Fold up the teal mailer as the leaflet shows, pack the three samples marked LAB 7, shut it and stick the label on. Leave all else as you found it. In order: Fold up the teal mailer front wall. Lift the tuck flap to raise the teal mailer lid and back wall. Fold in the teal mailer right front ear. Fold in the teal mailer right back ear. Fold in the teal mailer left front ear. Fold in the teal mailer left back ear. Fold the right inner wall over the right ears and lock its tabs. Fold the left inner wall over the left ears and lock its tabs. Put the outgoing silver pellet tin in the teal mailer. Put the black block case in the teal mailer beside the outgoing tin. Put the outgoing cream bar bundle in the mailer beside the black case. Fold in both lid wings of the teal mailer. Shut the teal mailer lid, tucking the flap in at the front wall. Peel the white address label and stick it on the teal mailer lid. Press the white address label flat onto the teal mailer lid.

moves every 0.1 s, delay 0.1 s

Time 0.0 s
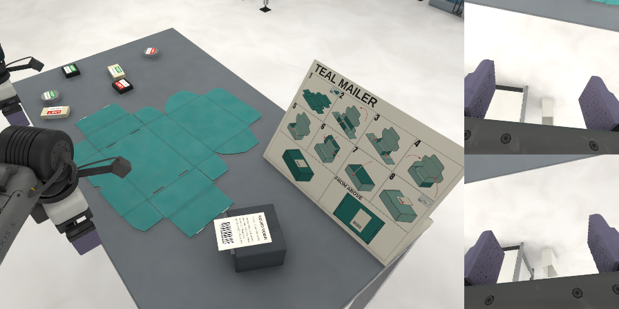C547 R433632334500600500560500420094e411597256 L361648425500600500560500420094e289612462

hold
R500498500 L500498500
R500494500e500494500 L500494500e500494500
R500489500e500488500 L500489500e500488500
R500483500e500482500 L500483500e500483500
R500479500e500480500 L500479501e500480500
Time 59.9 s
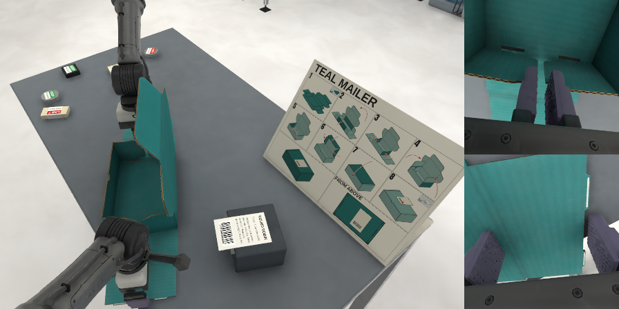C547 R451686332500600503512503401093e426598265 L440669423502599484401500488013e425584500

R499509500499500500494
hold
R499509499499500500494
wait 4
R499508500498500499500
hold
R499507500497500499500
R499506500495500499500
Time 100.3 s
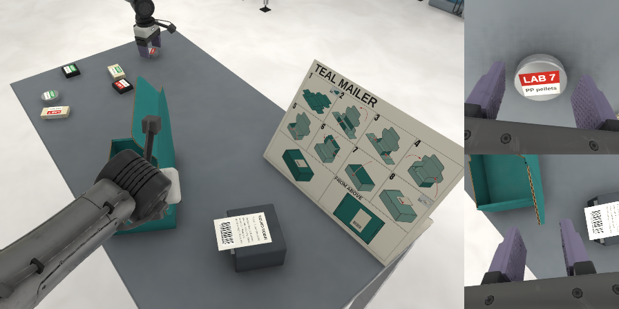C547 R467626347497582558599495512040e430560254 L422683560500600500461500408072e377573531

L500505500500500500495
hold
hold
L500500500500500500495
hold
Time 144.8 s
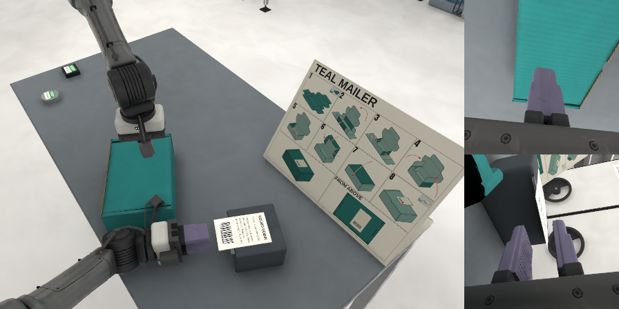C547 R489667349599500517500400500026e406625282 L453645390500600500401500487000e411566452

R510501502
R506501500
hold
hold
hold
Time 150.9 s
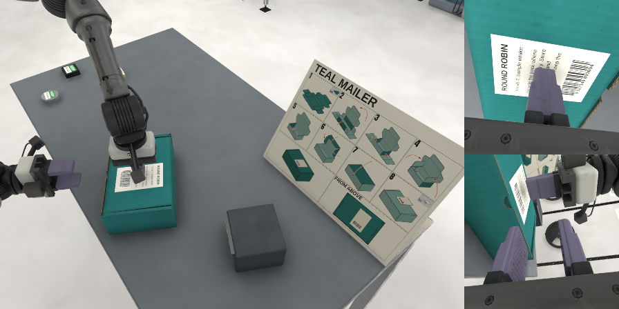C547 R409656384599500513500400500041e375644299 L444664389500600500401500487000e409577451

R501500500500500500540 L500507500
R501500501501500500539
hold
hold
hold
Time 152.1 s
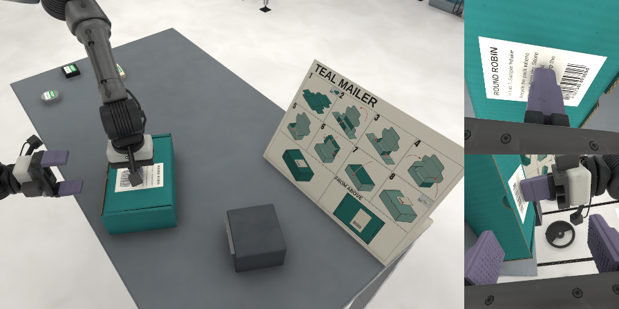C547 R409656384599500513500400499094e375644298 L443665389500600500401500487000e408579451

L479498497e500495504
L480506497
L487511498
L495511500
L500507500
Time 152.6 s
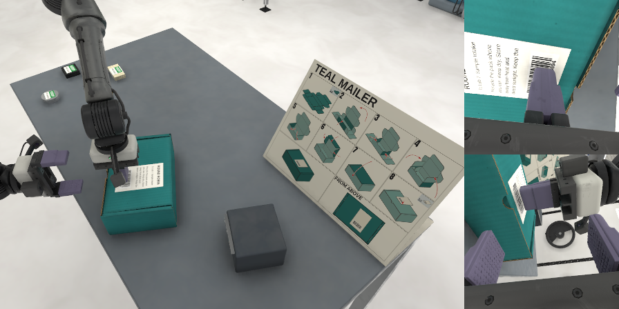C547 R408656384599500513500400499094e375644298 L434665388500600500401500487000e408578453

hold
L500502500
hold
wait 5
L500489502500500500510
L499475507500500500540
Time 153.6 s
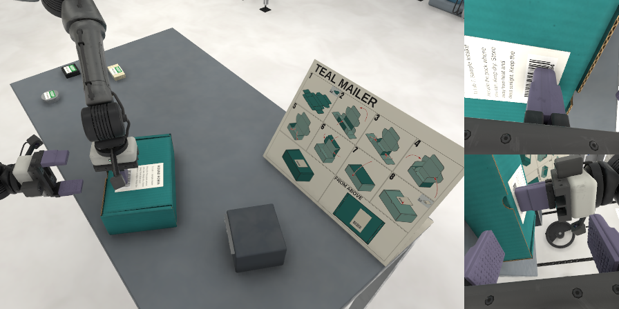C547 R409656384599500513500400499094e375644298 L434666388500600500401500487000e408579453

R500500500 L499463517500500500540
L497459527500500500540e493469529
L496458531500500500540e489466533
L496461530500500501540e487470531
L497475519500500501540
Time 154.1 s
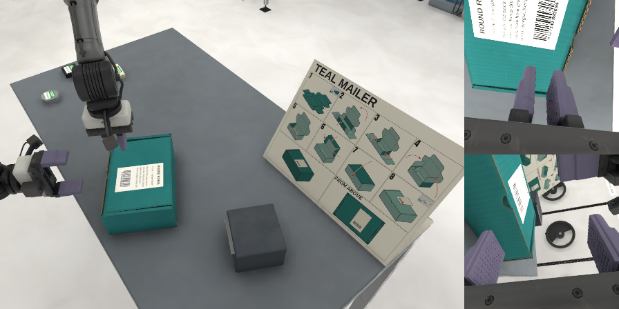C547 R409656384599500513500400499094e375644298 L432646399500600500401500487021e405565465

L499492506500500500540
L500500499500500500540
L500501499500500500540
L500500501500500500540
L500500500500500500533
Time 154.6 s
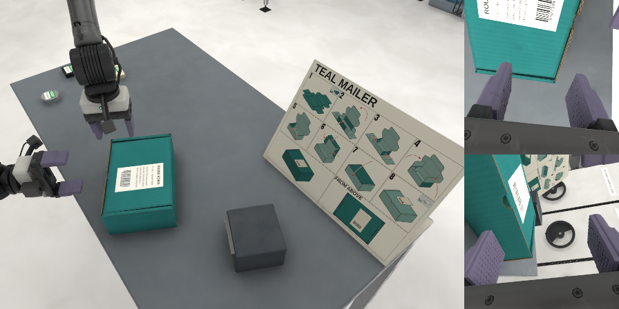C547 R409656384599500513500400499094e375644298 L432642403500600500401500487066e402561470

hold
hold
hold
hold
hold
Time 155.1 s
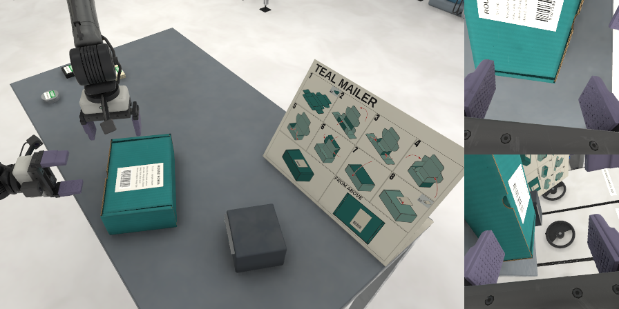C547 R409656384599500513500400499094e375644298 L432642402500600500401500487094e402561470

hold
hold
hold
hold
hold
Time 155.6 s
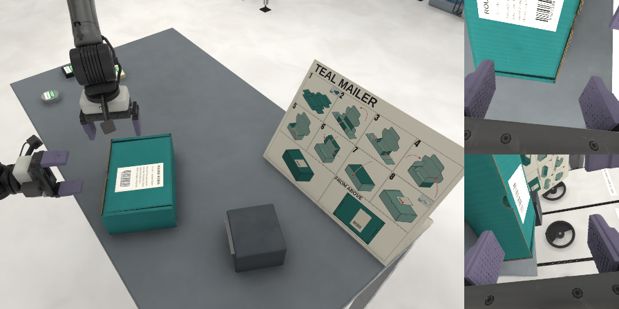C547 R409656384599500513500400499094e375644298 L432642402500600500401500487094e402561470

done
